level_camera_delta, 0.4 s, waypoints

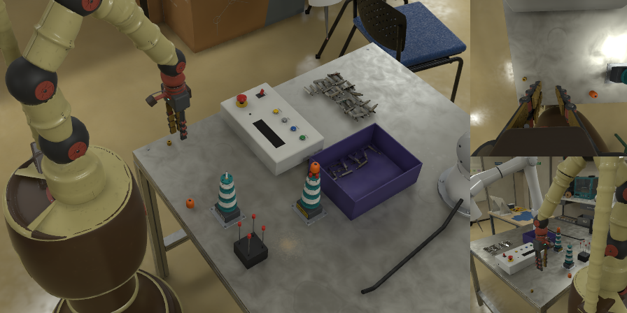R -186 1353 1326, 1 100 -1, 55 -1 -83, 32. Base. Camera 1498, 0 74 67, 100 1 0

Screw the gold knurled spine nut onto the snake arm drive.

R455561566501516502500
